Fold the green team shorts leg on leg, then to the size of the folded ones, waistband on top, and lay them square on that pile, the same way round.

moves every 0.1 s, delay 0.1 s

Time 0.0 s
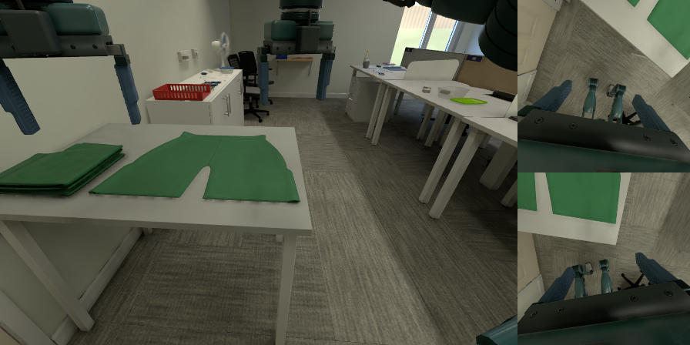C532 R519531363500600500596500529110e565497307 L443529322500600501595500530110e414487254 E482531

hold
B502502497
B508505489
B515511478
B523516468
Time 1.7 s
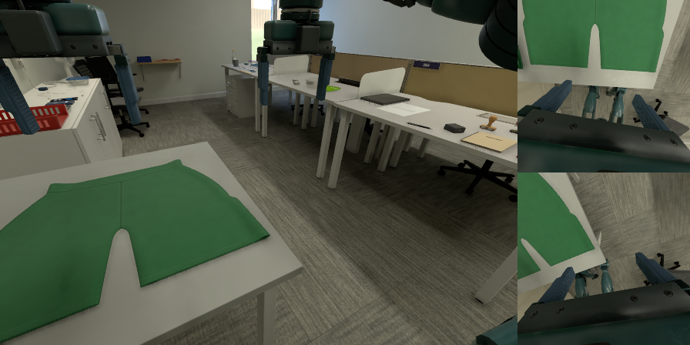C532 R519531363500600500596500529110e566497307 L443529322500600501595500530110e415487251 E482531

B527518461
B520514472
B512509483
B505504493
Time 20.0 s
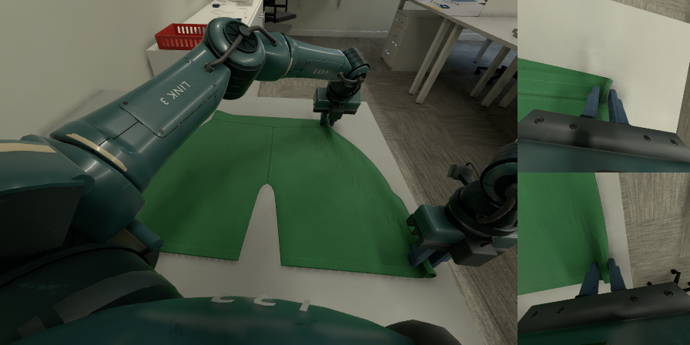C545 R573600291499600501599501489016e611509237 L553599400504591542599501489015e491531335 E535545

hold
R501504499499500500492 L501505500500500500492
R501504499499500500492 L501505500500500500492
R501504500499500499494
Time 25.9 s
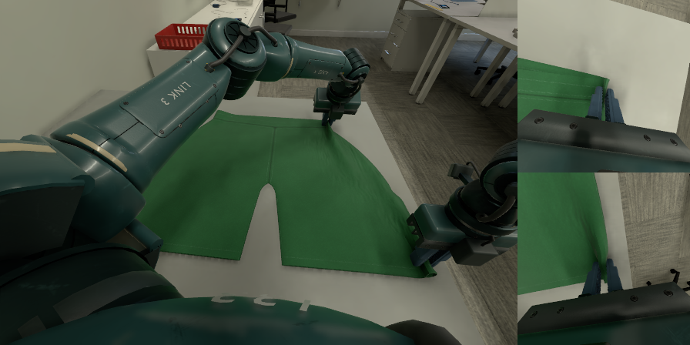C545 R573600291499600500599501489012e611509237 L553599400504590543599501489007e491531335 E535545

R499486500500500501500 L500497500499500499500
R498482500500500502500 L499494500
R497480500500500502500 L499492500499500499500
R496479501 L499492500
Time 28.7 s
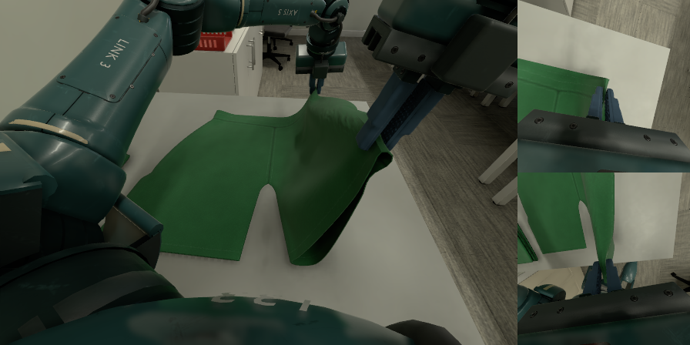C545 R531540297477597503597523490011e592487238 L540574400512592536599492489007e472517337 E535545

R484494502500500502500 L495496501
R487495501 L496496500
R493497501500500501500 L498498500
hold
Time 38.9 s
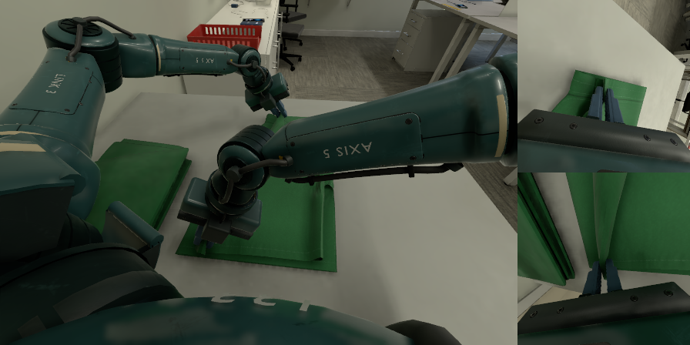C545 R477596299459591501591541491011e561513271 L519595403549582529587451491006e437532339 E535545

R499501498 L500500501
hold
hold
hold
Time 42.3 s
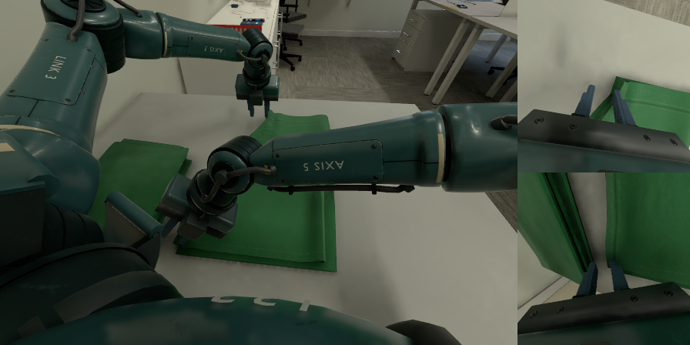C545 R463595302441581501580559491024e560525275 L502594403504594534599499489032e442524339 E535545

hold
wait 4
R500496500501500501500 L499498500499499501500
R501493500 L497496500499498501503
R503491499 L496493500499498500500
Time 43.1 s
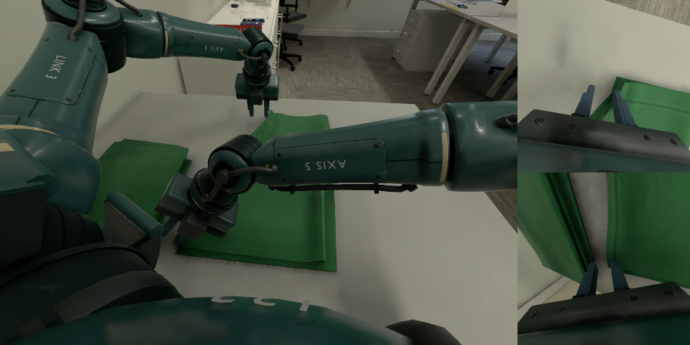C545 R463595302441581501580559491024e561525274 L501593403504594534599500490032e442524339 E535545

R503490499500500501503 L494493501498498500503
R505489500 L495493501498497500500
R507489501500500500504 L496493501499497500500
R509489500 L496492500498497501500
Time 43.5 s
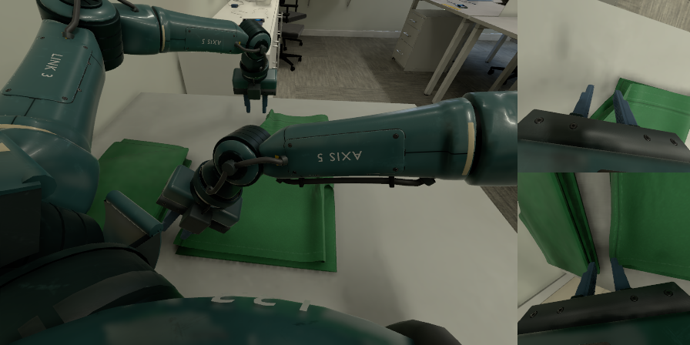C545 R465590302440580502579560491029e563523274 L499590403502595532600500494036e442523339 E535545

R511489500501499499500 L497492500498496501504
R516490499501499498500 L499491500498494499500
R521490499500499498503 L500491500497492497500
R526489499500499498500 L502490499496490496500
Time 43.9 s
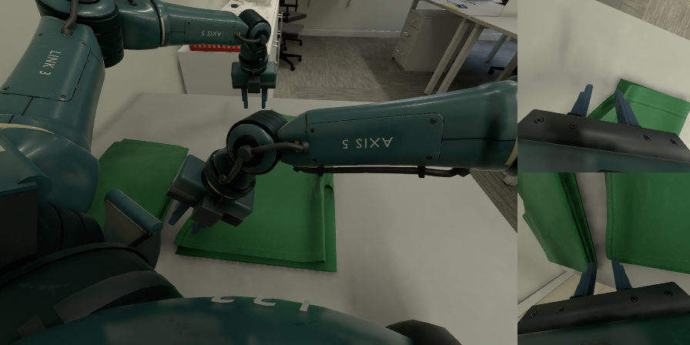C545 R471585301442581502581558493032e568520272 L498586403501596529600499502040e442522339 E535545

R531490499501500497500 L504490498496489495505
R535490498501500497500 L506489497496488494500
R538490497500499497504 L507489497496487494500
R541491498500499497500e530492483 L509488497495486494500
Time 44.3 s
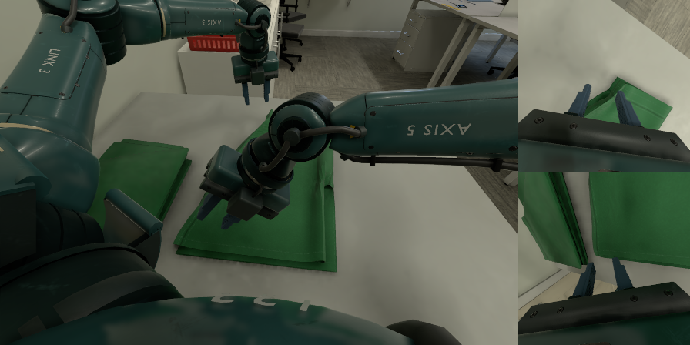C545 R485581301445583502583555494036e579516268 L500582402504597523598492519045e443521339 E535545

R543491497501499497500 L510489497495486494505
R542491497501499497500 L511490497496486494500
R541491497501499497504 L511491497496486494503
R540492497500499496500 L512491497495486494500
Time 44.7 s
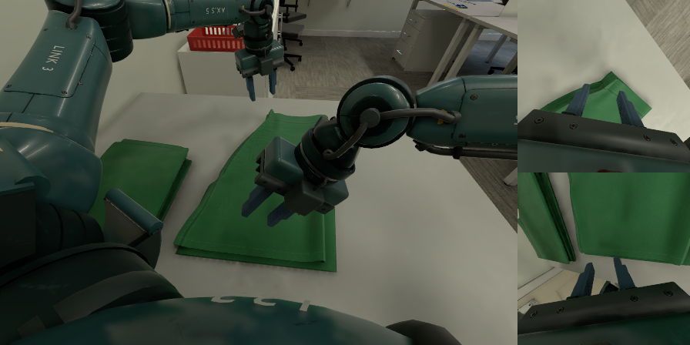C545 R501577300448585503585552495036e592514259 L504578401508598518591486538050e446520339 E535545

R538492496500498496500 L512493497495486494500
R538492496500497496500e519496480 L512496497495486494500
R538492496500497496504e517495480 L512498496495486493503
R537493495500497496500 L512499496494487493500
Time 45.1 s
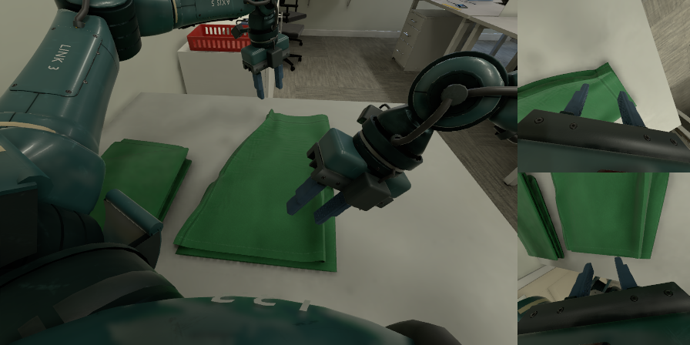C545 R521573298453588502588547499044e602513250 L510574400515598513578481560056e449519339 E535545

R537493495500497496500 L511500497493488494500
R537493496500497495500 L512500497492488494500
R537493496500497496503 L512500497492487494500
R536493495500497496500e512498481 L512501497493487494500
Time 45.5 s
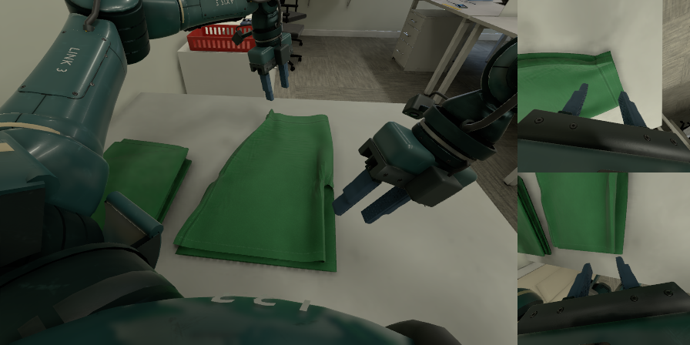C545 R537570295458591500591542503047e610513242 L515574398522597506563481576056e451521340 E535545

R536494495500497496500e510496481 L513501497493488495503
R535494495500497496500 L512501498493489495500
R534495495500497496504 L512502498493489495500
R533495495500497496500 L512503498494489495500
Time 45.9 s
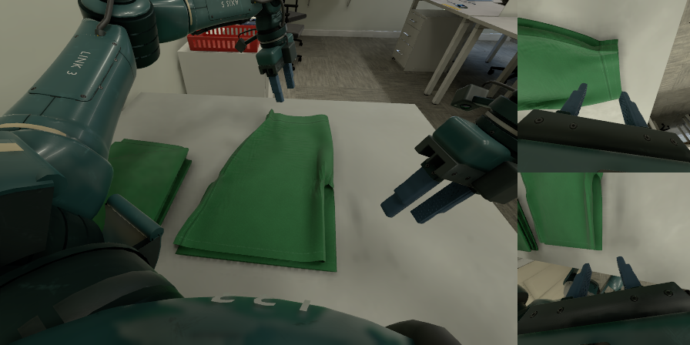C545 R553567293463593498593537507051e615512233 L520575397530596500546486588059e454523341 E535545

R531495495500498497500 L512502498494489495500
R530495495500498497500 L512502498494490495500
R529496495500498497500e505499486 L512504498494490495500
R527496496500498497500e504498487 L511505499495491495500e503501501
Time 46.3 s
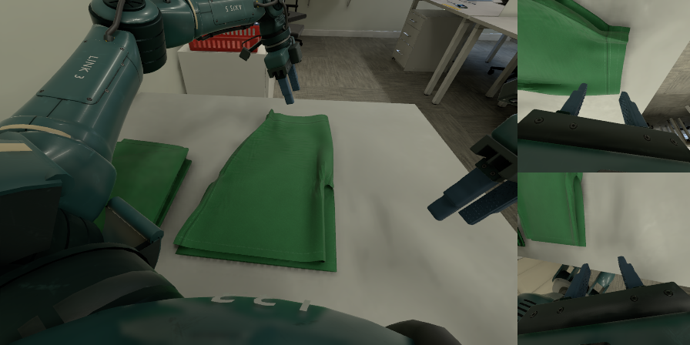C545 R566565291468595497594532511051e618513226 L525576396537593496531491595059e456525341 E535545

R526497495500498497503e504500489 L510504499495492496500
R524498495500498497500e504501490 L510503499496492496500
R523498496500498497500e503500491 L509505499496492496500
R520497497500498498500 L508504499496493497500
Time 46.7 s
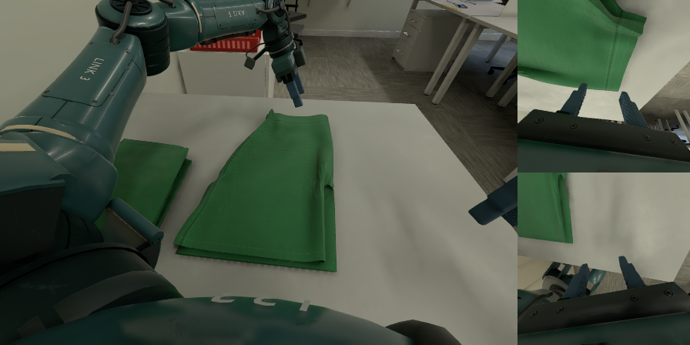C545 R577564288472596496595528513054e620513221 L530578396544590495518497598059e457526341 E535545

R517498497500499498500 L507504499496494497500
R510499498 L505502499
L501501500
R500500500
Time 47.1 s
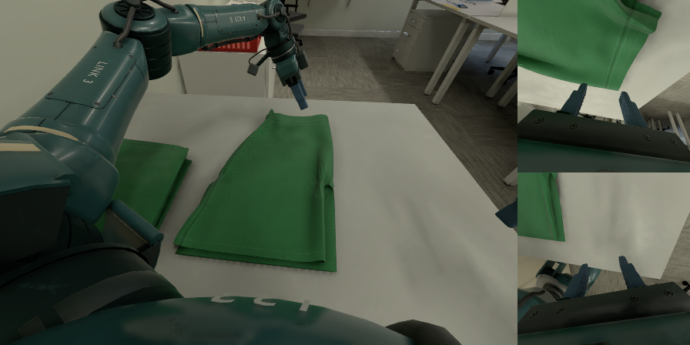C545 R583563287474596496595526515054e621514218 L532579395547588494511501599059e458527341 E535545

hold
R500500500500499500500 L500500500500500501503
L500503500500500503500
L499507499501500505500
L499511499501500506500
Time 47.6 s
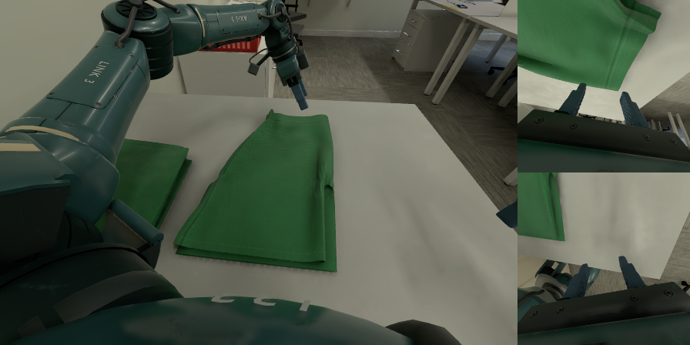C545 R583563287474596496595526516054e621514218 L532580395545589494511501599062e459527341 E535545

L499512499501500507500
L499514499501500509500
L499515499501500510504
L499515499501500509500
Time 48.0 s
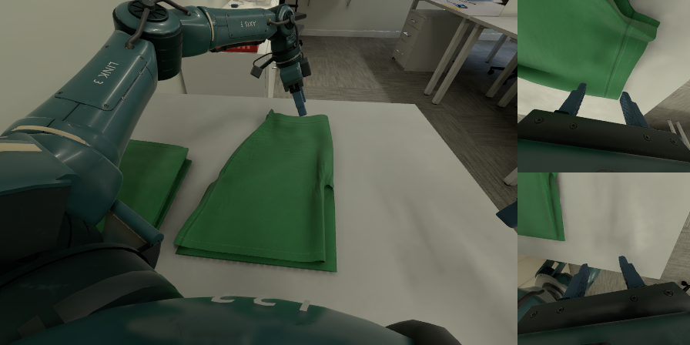C545 R583563287474596496595526516054e621514219 L532585395535593496511500599062e463527341 E535545

L499514499501500509500
L499513499501500509500
L500512498502500509500
L499511499502500507500
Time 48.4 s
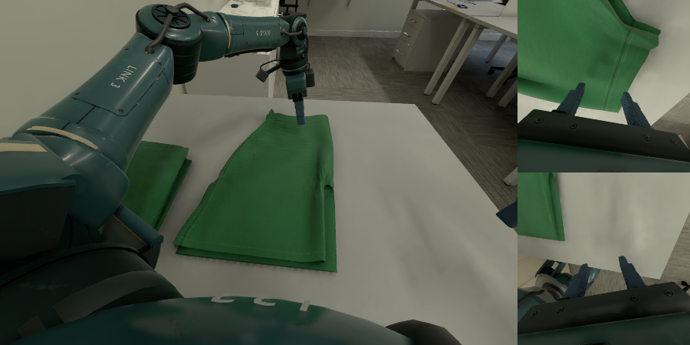C545 R583563287474596496595526516054e621514219 L532591394522597497511501599066e470528341 E535545

L499508500501500505503
L499505500500500503500
hold
hold
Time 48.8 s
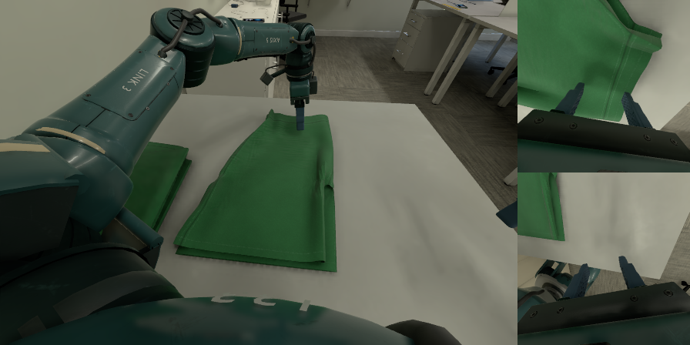C545 R583563287474596496595526516054e621514218 L531595394514599499511500599069e473529340 E535545

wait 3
L500500500
L500502500
L500504500
L500504500
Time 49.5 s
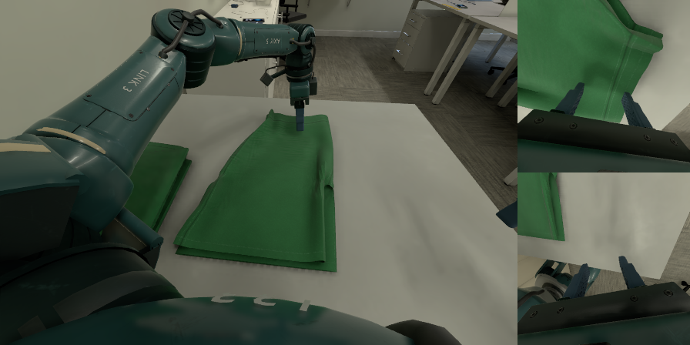C545 R583563287474596496595526516054e621514219 L531595394514599498511500599069e473530340 E535545

L500504500
L500504500
L500504500
L500503500
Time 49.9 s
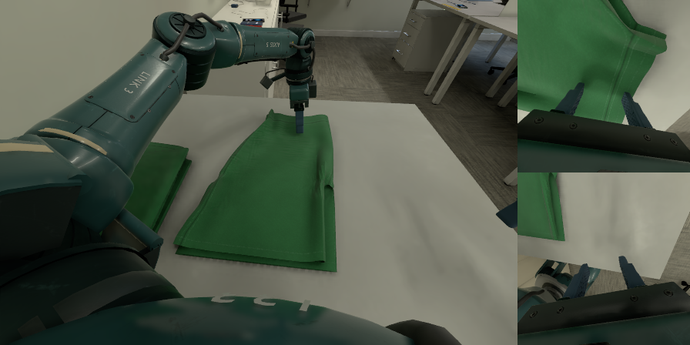C545 R583563287474596496595526516054e621514218 L531597394514599498511500599069e473531340 E535545

L500503500
L500504500
L500504500
L500504500
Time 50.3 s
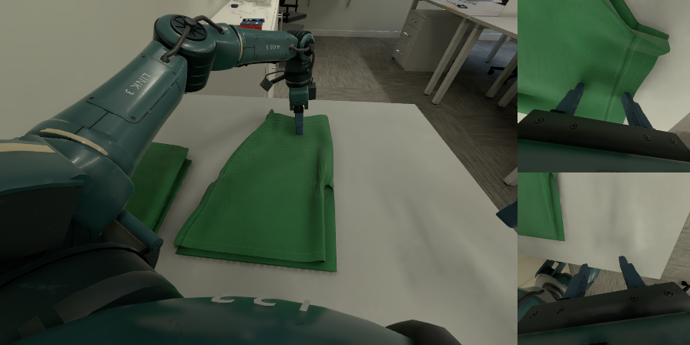C545 R583563287474596496595526516054e621514218 L531599394514599499511500599069e473531340 E535545

L500503500500500500497
hold
L500502500
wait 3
L500502499499500501503
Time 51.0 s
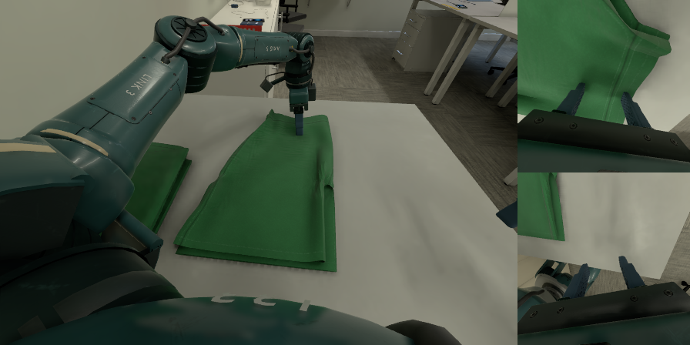C545 R583563287474596496595526516054e621514219 L531599394514599499511499599066e473532341 E535545

hold
L500502500500500500500
L500502500500500500497
hold
